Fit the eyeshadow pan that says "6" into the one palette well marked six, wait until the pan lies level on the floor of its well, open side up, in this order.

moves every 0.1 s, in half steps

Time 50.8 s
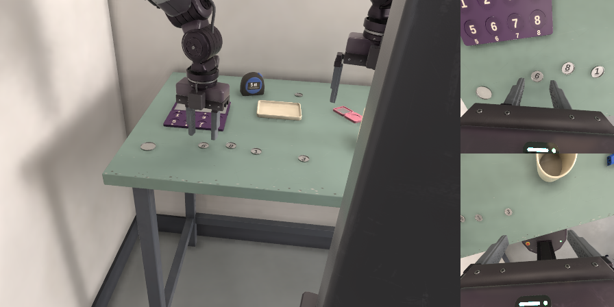C533 R567580409500600500595500467110e601538325 L487614433500600499594500467046e445501389

L502514498
L502518500500500500490
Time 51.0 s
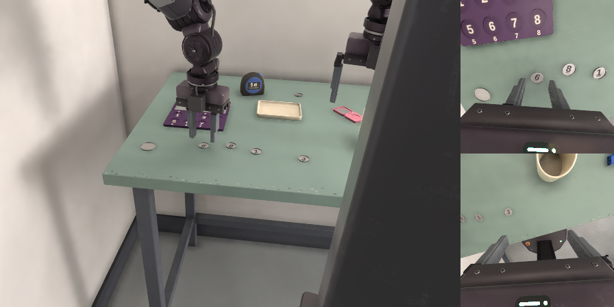C533 R567580409500600500595500467110e601538325 L487616433500600499595500467036e446501389

L502520500
L502516498
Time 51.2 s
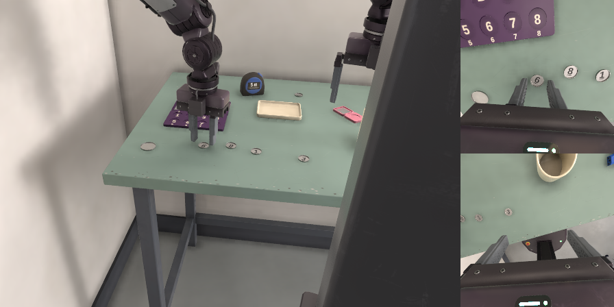C533 R567580409500600500595500467110e601538325 L487618433500600499594500467036e447503389

L502512496
L500508498
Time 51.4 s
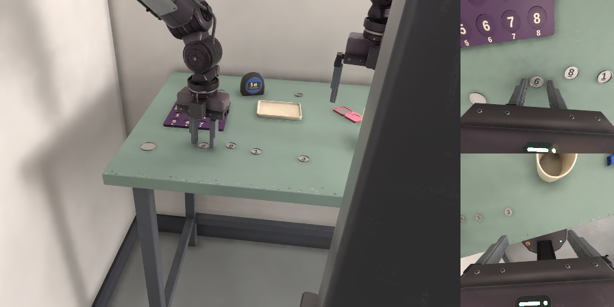C533 R567580409500600500595500467110e601538325 L487620433500600499594500467036e448504389

L500504498
L502500498502500500497
